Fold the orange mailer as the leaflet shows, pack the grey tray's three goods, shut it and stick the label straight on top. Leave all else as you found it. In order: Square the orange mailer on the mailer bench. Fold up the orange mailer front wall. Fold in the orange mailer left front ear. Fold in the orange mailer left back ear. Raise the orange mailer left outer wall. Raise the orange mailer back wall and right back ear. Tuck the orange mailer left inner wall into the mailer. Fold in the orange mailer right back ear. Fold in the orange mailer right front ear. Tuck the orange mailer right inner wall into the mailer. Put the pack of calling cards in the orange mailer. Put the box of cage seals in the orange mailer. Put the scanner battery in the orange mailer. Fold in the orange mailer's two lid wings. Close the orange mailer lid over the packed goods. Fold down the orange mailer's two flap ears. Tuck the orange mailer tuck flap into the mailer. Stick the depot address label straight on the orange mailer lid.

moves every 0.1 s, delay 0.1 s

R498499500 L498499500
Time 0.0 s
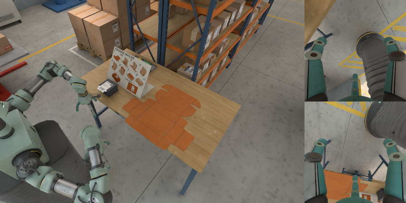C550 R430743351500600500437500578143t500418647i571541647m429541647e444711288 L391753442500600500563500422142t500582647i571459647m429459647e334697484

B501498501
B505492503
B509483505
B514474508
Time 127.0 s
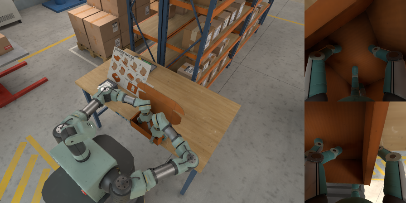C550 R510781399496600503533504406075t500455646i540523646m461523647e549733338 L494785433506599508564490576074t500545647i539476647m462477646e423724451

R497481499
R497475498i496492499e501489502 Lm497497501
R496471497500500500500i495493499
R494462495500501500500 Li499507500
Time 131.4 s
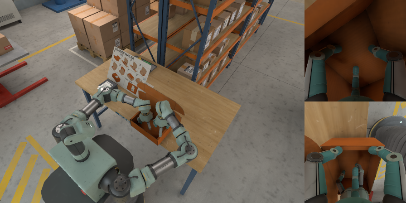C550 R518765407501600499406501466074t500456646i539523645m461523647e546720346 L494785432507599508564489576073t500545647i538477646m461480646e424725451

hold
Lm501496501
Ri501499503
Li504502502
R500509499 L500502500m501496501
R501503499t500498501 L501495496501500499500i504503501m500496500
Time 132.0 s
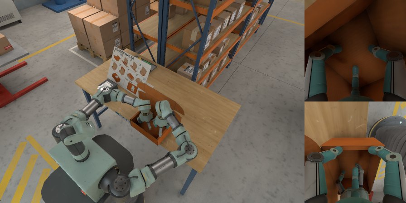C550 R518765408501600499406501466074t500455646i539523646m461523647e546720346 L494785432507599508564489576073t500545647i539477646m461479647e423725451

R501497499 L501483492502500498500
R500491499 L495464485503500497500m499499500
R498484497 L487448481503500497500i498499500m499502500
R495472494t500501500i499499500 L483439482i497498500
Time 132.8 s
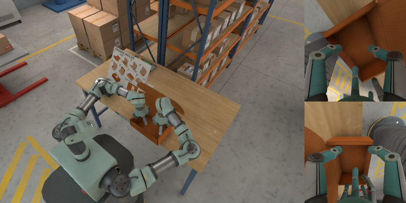C550 R518753403500600500406500466074t500455647i539522647m461523647e548712344 L486756426509599511560486579074t500545647i539478647m460477647e420707453

R503472469 L458470509492482505500
R503472469 L456472509492480505500
R503475472 L460475508493482504500
R501483482 L474484505496488503500
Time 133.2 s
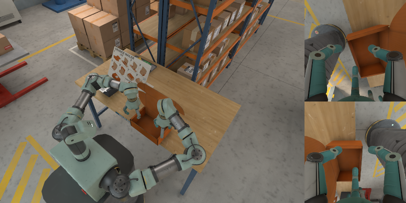C550 R519743392500600500406500466074t500455646i539522646m461523647e551706335 L471746429502600503541497591074t500545647i539477647m460477647e408701456

hold
hold
L500500500
hold
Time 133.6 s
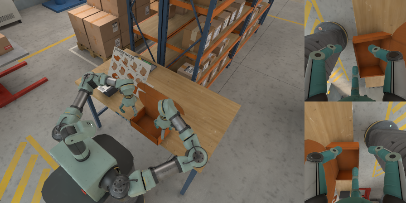C550 R520740389500600500406500466074t500455646i539522646m461523647e552703331 L466743430500600500534500594074t500545647i539477647m460477647e403699457

R500499495500501499500 L492499499500499500500
R504499485500506499500 L470500501500496500500e475509506
R509499476500510500500 L449500502500492500500
R512498470500513500500 L436500503500490500500
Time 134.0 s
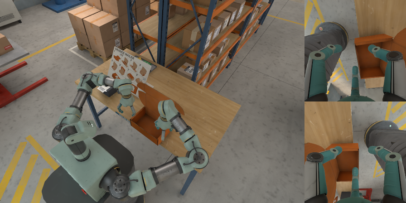C550 R520740387501600500405500468074t500455646i539522646m461523647e552703330 L463743431500600500532500595074t500545647i539477647m460477647e400700458

R512498468500513500500 L433499503500490500500
R512499468500513500500 L433500503499490500500
R513499468500513500500 L433501503499489500500
R513499469500513500500 L434501503500489501500
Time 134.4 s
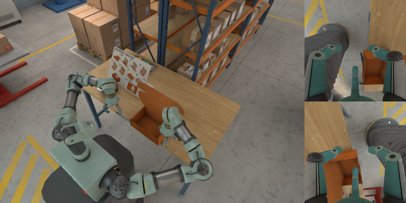C550 R525740375500600500401500486074t500455646i539522646m461523647e556705318 L436743433501600500518500598074t500545647i539477647m460477647e377703460

R513499468500513500500 L434501503500489501500
R513499468500513500500 L434500503500490501500
R513499468500514500500 L434500503500490500500
R513499469500514500500 L434500503500490500500
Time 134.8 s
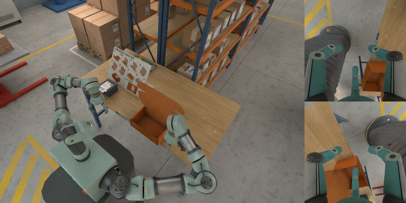C550 R530740363500600500400500503074t500455646i539522646m461523647e557707306 L412744435500600500504500600074t500545647i539477647m460477647e351706455

R513499469500513500500 L434500503500490500500
R513499468500513500500 L434500503500489501500
R513499468499513500500 L434500503500489501500
R513499468499513500500 L434501502500490501500
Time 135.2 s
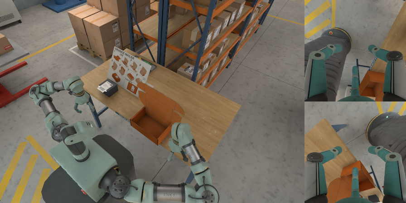C550 R535740352500600501402500520074t500455646i539522646m461523647e557708292 L387745436501600500491500600074t500545647i539477647m460477647e324710440

R512499472500512500500 L441501502500491501500
R507499482 L462500501500494501500
R503499492
hold
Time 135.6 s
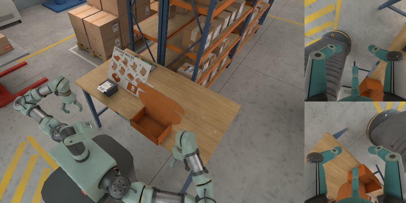C550 R538740343500600501405500532074t500455646i539522646m461523647e555709281 L368745437501600500481500598074t500545647i539477647m461477647e307716422

hold
hold
hold
hold
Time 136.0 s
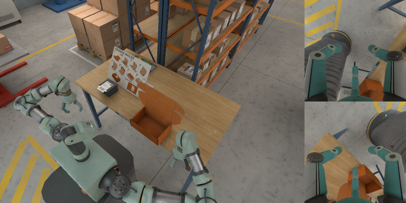C550 R539740343500600500405500532074t500455646i539522646m461523647e555709281 L369745438500600500481500598074t500545647i539477647m461477647e307716422

R500499497
hold
R500499498
hold
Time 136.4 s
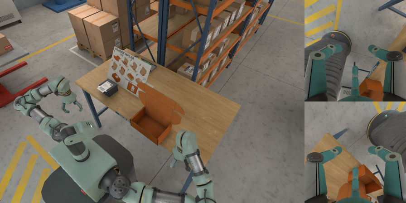C550 R539740343500600500405500532074t500455646i539522646m461523647e555709280 L369745438500600500481500598074t500545647i539477647m461477647e307716422

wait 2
B499502499
B499506497
L499499499 B498510495
B497514494
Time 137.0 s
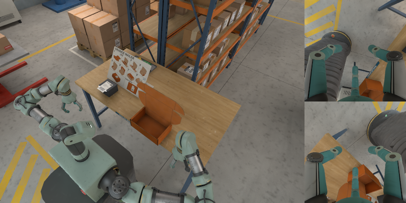C550 R538740342500600500406500533074t500455646i539522646m461523647e554709280 L368745438500600500482500598074t500545647i539477647m461477647e306716422

B495518493
B495522491
L498499499 B494526489
B493529487
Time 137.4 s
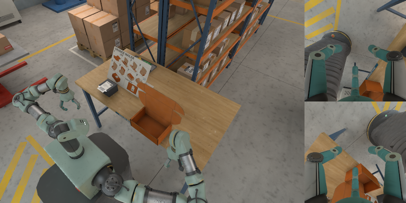C550 R531740343500600500406500535074t500455646i539522646m461523647e546709281 L364745442500600500484500599074t500545647i539477647m461477647e302716428

B492532486
B492536485
B491539483
B490543481
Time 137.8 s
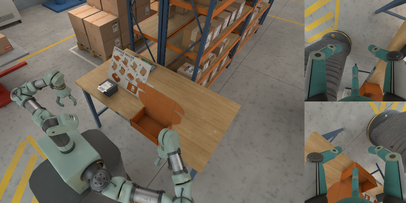C550 R518740345500600500408500539074t500455646i539522646m461523647e532709282 L355745452500600500488500599074t500545647i539477647m461477647e293716439

B490546480
B489549479
B489551478
B488554476
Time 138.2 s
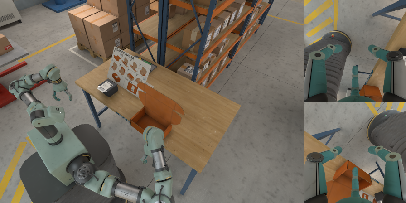C550 R500740348500600500410500545074t500455646i539522646m461523647e511709284 L344745465500600500494500600074t500545647i539477647m461477647e282716456

B487557475
B487560474
B487562473
B486564472
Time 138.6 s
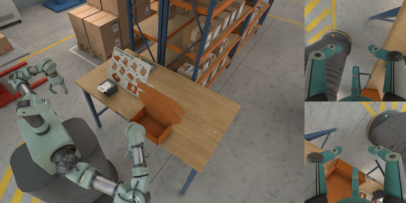C550 R479740354500600500414500551074t500455646i539522646m461523647e485709289 L332745482500600500502500600074t500545647i539477647m461477647e270716477

B485566472
B485568471
B485570470
B485571469
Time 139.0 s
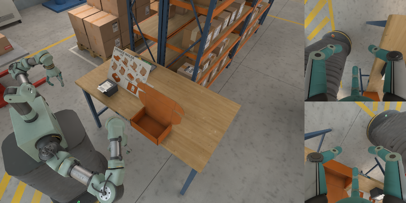C550 R455740362500600500419500559074t500455646i539522646m461523647e456709297 L320745503500600500511500599074t500545647i539477647m461477647e258716502

B485572469
B484573469
B484574468
B484575467
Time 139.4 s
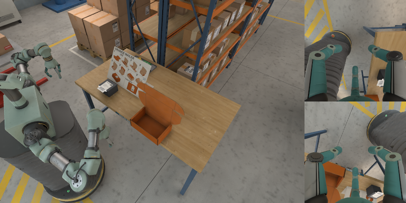C550 R430740374500600500425500566074t500455646i539522646m461523647e425709309 L309745526500600500520500598074t500545647i539477647m461477647e247716532

B484575467
B484575468
B484575468
B484575468
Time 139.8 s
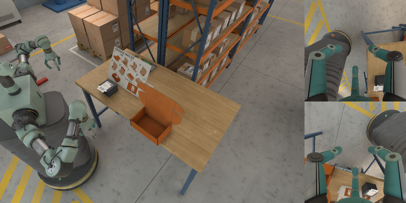C550 R405740388500600500432500573074t500455646i539522646m461523647e394709323 L299745552500600500529500596074t500545647i539477647m461477647e238716563

B484575467
B484574468
B484573468
B485572469
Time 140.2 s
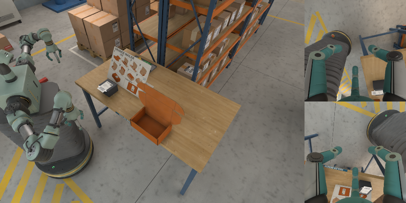C550 R382740405500600500439500579074t500455646i539522646m461523647e365709341 L293745578500600500539500592074t500545647i539477647m461477647e233716595

B485572469
B485570470
B485568470
B486566471
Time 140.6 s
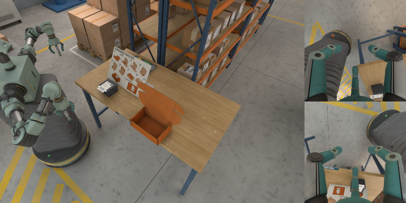C550 R361740423500600500447500585074t500455646i539522646m461523647e338709361 L289745603500600500547500588074t500545647i539477647m461477647e231716626

B486565472
B486563473
B487560474
B487557475
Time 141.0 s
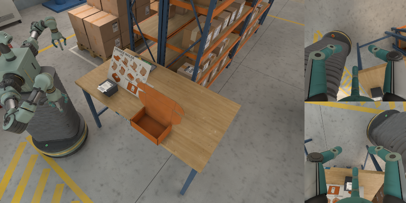C550 R346740438500600500453500588074t500455646i539522646m461523647e316709381 L287745624500600500553500585074t500545647i539477647m461477647e232716654

B488555476
B488552478
B489549479
B490547480
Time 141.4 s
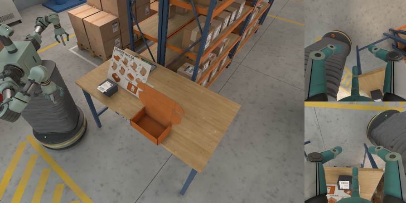C550 R331740456500600500460500592074t500455646i539522646m461523647e298709400 L287745646500600500560500580074t500545647i539477647m461477647e234716678

B490544481
B491540483
B492536484
B492533485
